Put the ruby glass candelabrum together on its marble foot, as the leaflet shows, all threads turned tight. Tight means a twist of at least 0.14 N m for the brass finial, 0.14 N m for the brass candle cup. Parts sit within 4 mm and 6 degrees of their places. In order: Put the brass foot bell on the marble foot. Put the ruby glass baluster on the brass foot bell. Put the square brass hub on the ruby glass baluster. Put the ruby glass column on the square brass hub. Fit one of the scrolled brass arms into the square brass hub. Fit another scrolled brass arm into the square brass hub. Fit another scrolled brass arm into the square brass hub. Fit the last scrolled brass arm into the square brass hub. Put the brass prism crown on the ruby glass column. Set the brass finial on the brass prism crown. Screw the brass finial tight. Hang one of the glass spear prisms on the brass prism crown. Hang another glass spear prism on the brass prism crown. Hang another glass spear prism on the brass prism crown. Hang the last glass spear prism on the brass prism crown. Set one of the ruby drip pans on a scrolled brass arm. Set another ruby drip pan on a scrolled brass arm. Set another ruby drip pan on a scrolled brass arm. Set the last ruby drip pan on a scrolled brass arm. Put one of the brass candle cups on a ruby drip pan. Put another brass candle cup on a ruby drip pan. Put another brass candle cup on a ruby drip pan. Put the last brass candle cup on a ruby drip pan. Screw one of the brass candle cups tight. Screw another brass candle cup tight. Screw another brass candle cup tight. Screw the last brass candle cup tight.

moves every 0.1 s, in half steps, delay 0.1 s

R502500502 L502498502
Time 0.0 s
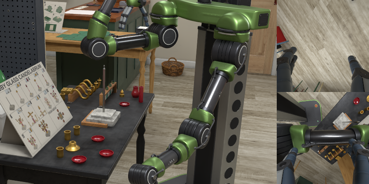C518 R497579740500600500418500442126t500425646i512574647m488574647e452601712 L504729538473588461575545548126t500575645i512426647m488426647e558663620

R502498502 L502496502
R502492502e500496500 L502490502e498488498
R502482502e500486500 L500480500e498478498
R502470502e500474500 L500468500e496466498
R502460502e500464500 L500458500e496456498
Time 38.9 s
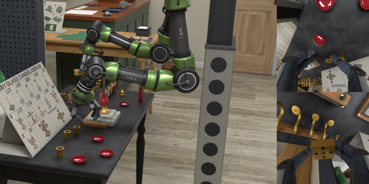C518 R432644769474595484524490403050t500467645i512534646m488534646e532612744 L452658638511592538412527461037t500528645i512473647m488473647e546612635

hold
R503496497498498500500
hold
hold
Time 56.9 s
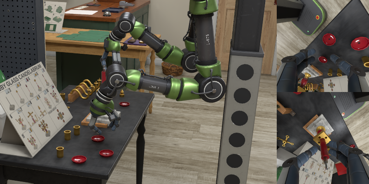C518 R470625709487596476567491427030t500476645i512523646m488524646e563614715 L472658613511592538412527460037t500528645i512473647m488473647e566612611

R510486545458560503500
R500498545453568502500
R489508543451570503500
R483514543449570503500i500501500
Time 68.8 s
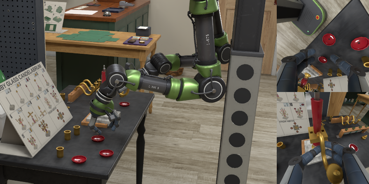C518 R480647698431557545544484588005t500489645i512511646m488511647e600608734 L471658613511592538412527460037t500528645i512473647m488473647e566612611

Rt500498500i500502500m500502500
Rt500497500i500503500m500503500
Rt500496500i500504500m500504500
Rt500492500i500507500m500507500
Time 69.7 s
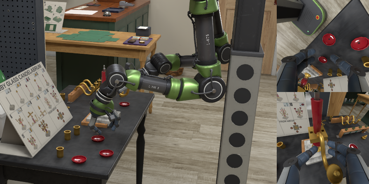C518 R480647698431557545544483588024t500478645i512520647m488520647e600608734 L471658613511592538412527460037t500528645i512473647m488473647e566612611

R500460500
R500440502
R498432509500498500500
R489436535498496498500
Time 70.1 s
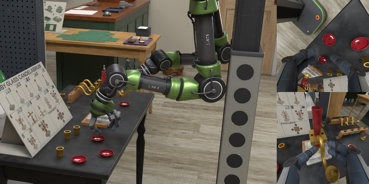C518 R480641698431557545544484588025t500478645i512520647m488520647e600607734 L471658613511592538412527460037t500528645i512473647m488473647e566612611

R476446567497494497500
R460470597497496497500
R447492612497498497500
R438512618
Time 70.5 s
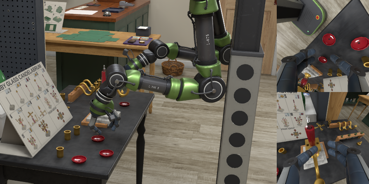C518 R476633709431560542541484590025t500478645i512520647m488520647e603608723 L472658613511592538412527460037t500528645i512473647m488473647e566612611

R434522617
R430528616502500502500
R430534616
R429538614
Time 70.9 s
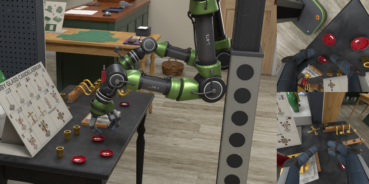C518 R465637728432560541541484590025t500478645i512520647m488520647e594611713 L471658613511592538412527460037t500528645i512473647m488473647e566612611

R431538614503502503500
R431540612
R431542612503502505500
R431544612501500506500
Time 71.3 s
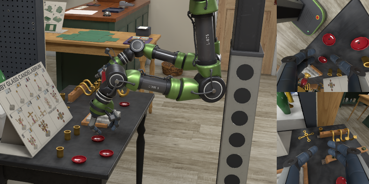C518 R453644747431559542541484590025t500478645i512520647m488520647e578614713 L471658613511592538412527460037t500528645i512473647m488473647e566612611

R432546609501500506500
R434550609501500506500
R435556605501500506500
R443564593499500506500
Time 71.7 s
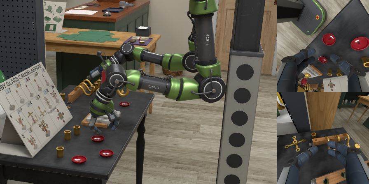C518 R441652765429556542541485590025t500478645i512520647m488520647e563614719 L471658613511592538412527460037t500528645i512473647m488473647e566612611

R452568578499500506500
R469564552
R484554530
R496536509500498500500
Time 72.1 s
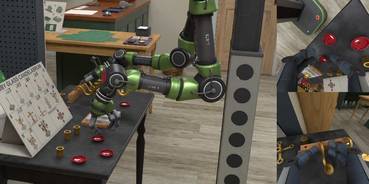C518 R433663777427554542542486590025t500478645i512520647m488520647e553612726 L471658613511592538412527460037t500528645i512473647m488473647e566612611

hold
hold
hold
hold
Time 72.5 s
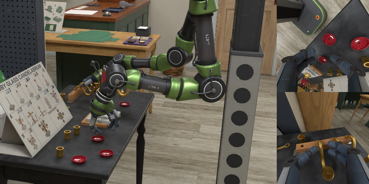C518 R432666778427554542541486590025t500478645i512520647m488520647e552612727 L471658613511592538412527460037t500528645i512473647m488473647e566612611

R500512500500502500500
R500526500
R502540498
R502542498
R502538500
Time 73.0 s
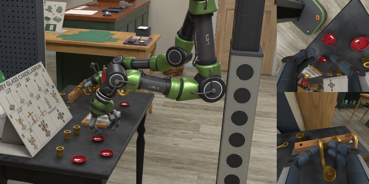C518 R432671778427554542542486590025t500478645i512520647m488520647e550611728 L471658613511592538412527460037t500528645i512473647m488473647e566612611

R502532500
R504520499
hold
hold
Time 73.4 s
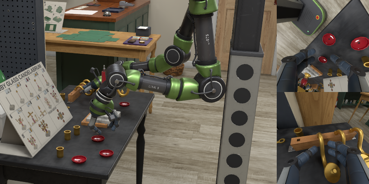C518 R432676778427554542542486590025t500478645i512520647m488520647e549611729 L471658613511592538412527460037t500528645i512473647m488473647e566612611

hold
Rt500504500i500496500m500495500
Rt500505500i500495500m500494500
R500498498i500495500
Rt500505500i500495500m500494500
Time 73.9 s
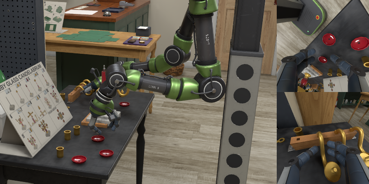C518 R433676778427554542542486590017t500482645i512517647m488516647e549611729 L471658613511592538412527460037t500528645i512473647m488473647e566612611

Rt500505500i500495500m500494500
Rt500505500i500495500m500494500
Rt500505500i500495500m500494499
Rt500499500i500495500m500499499
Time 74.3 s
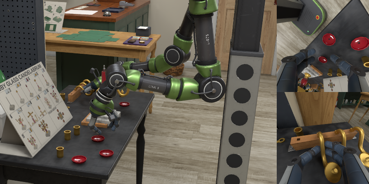C518 R432676778427554542542486590008t500486646i512512647m488511648e549611729 L471658613511592538412527460037t500528645i512473647m488473647e566612611

Rt500504498i500497499m500495498
R502500500t500510495i500493496m500491496
Rt500517492i500489494m500486494
Rt500517492i500488494m500486494
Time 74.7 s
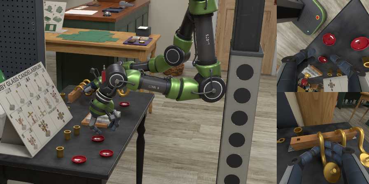C518 R432676778427554542542486590006t500487645i512510646m488510647e549611729 L471658613511592538412527460037t500528645i512473647m488473647e566612611

R504496499
R503480497
R503464497
R503448495504496499500
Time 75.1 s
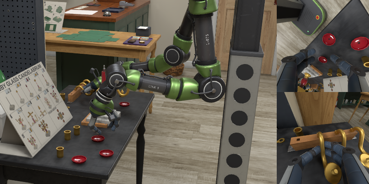C518 R432675778427554542542486590005t500488644i512510646m488510647e549611728 L471658613511592538412527460037t500528645i512473647m488473647e566612611

R505442493508490500500
R505440478522472497500
R504438464536452494500
R505444448545436492500
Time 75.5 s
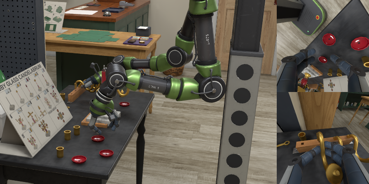C518 R433666776424552539534480592004t500488644i512510646m488510647e553612726 L472658613511592538412527460037t500528645i512473647m488473647e566612611

R506452437549430489500
R507460429551426489500
R508466424551426489500
R507470423549424491500
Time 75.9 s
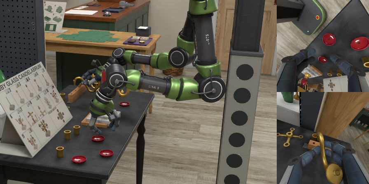C518 R433658765415548521495453588004t500488644i512510646m488510647e554612725 L471658613511592538412527460037t500528645i512473647m488473647e566612611

R507472423547424491500
R508472424547424491500
R507474423547424491500
R508476424547422491500
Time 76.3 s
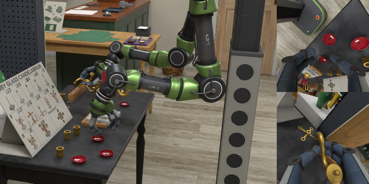C518 R434654752413550497459433562004t500488644i512510646m488510647e552612725 L471658613511592538412527460037t500528645i512473647m488473647e566612611

R508476424545422492500
R508476426545422492500
R506474427543422492500
R506476427543422492500
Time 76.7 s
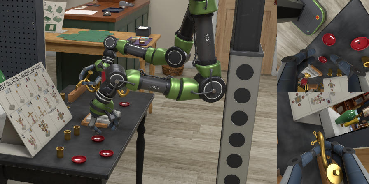C518 R435650739422557474438424519004t500488644i512510646m488510647e547611725 L471658613511592538412527460037t500528645i512473647m488473647e566612611

R507476429541420493500
R507476429542420495500
R507474431539420493500
R507474431539420493500
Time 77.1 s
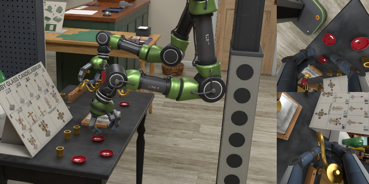C518 R437647727441568458438427471004t500488644i512510646m488510647e541609723 L471658613511592538412527460037t500528645i512473647m488473647e566612611

R507474431539420493500
R507476431539418491500
R505476431539418491500
R506476433537418490500
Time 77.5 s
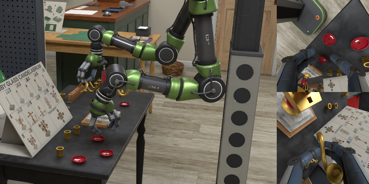C518 R438644716465581452458441431004t500488644i512510646m488510647e533606719 L471658613511592538412527460037t500528645i512473647m488473647e566612611

R508474435536418488500
R510474434536420486500
R510474434537420483500
R512474434536420480500
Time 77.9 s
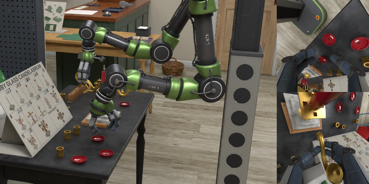C518 R440640705492592461493460409004t500488644i512510646m488510647e526603713 L471658613511592538412527460037t500528645i512473647m488473647e566612611

R514474435538422477500
R520474434537424473500
R524476435538426469500
R529480438541428464500
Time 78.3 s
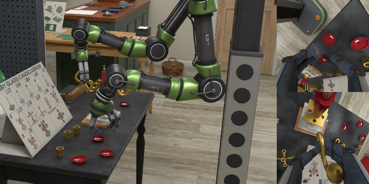C518 R443636695518597484531479407004t500488644i512510646m488510647e520598704 L471658613511592538412527460037t500528645i512473647m488473647e566612611

R534486443543430462500
R540490448544434459500
R543494454546436459500
R544498459548438457500
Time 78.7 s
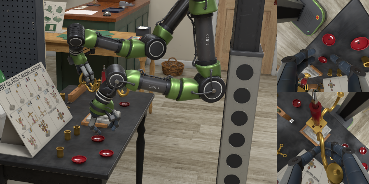C518 R449634686539590519562489422004t500488644i512510646m488510647e517594693 L471658612511592538412527460037t500528645i512473647m488473647e566612611

R545502465548438457500
R544510476548438457500
R542518486544440459500
R534528505534456470500
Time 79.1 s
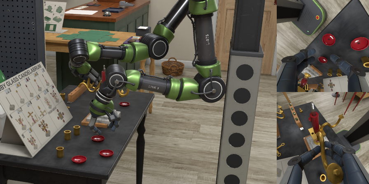C518 R456634681546568557583489446004t500488644i512510646m488510647e520593684 L471658612511592538412527460037t500528645i512473647m488473647e566612611

R525530519521474483500
R513524522
R507514515502496498500
hold
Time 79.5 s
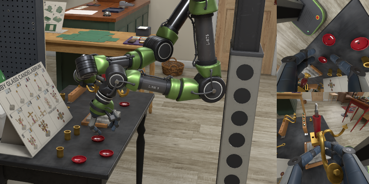C518 R459639684542556572590486458004t500488644i512510646m488510647e523595684 L471658612511592538412527460037t500528645i512473647m488473647e566612611

Rt500514494i500488495m500486494
hold
hold
hold
hold
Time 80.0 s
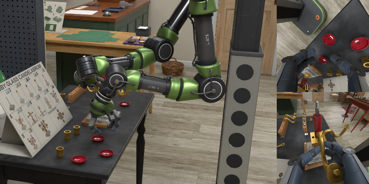C518 R459639684542556572590486458004t500488644i512510646m488509647e523595684 L471658612511592538412527460037t500528645i512473647m488473647e566612611

R503498503
hold
R503498503
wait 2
R506506509498502498500
R507514513493504495500
R507514515493506495500
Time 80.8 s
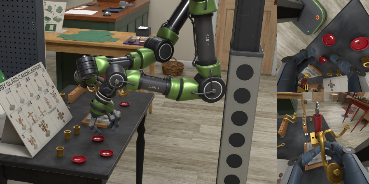C518 R460639685543556571590485458004t500488644i512510646m488509647e524596685 L471658612511592538412527460037t500528645i512473647m488473647e566612611

hold
hold
hold
hold
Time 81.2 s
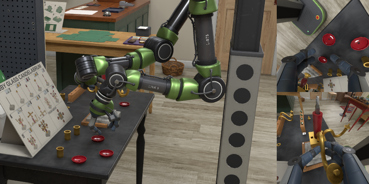C518 R460641686545557569588482456004t500488644i512510646m488509647e523596686 L471658612511592538412527460037t500528645i512473647m488473647e566612611

R502500500
R502502500498500500500
R502504500
R502506500
R502508500
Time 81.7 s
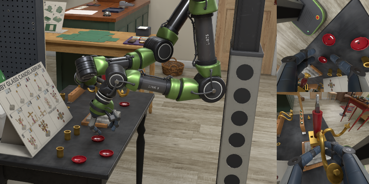C518 R460642686545557568588482456004t500488644i512510646m488509647e523596686 L471658612511592538412527460037t500528645i512473647m488473647e566612611

R502510500
hold
hold
hold
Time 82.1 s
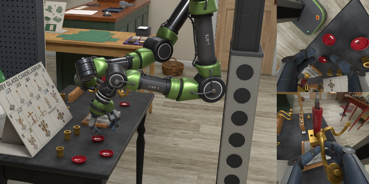C518 R460643685545557568588482456004t500488644i512510646m488509647e523595685 L471658612511592538412527460037t500528645i512473647m488473647e566612611

hold
R502506502
R503514503
R503520503
R503520503
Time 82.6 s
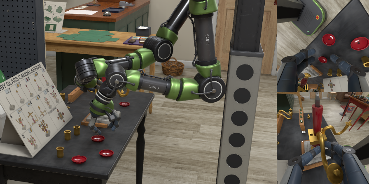C518 R460645686545557568588482457004t500488644i512510646m488509647e523595685 L471658612511592538412527460037t500528645i512473647m488473647e566612611

R502514502
hold
hold
hold
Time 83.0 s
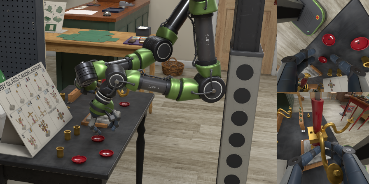C518 R460647686545557568588482456004t500488644i512510646m488509647e522595685 L471658612511592538412527460037t500528645i512473647m488473647e566612611

Rt500511496i500491496m500489495
Rt500504499i500497499m500496499
Rt500499500i500501500m500501500
Rt500498500i500502500m500502500
Rt500497500i500503500m500503500
Rt500496500i500504500m500504500
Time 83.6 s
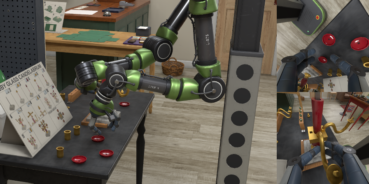C518 R460647686545557568588482456008t500486645i512512646m488511647e522595685 L471658612511592538412527460037t500528645i512473647m488473647e566612611

Rt500492500i500508500m500509500
Rt500494500
hold
hold
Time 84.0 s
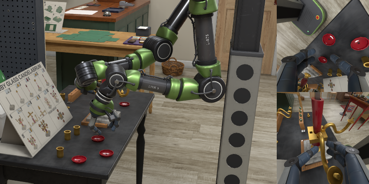C518 R460647686545558568588482456022t500479645i512519646m488519647e522595685 L471658612511592538412527460037t500528645i512473647m488473647e566612611

R502496502
R502478502
R502456502
R501436504498502502500
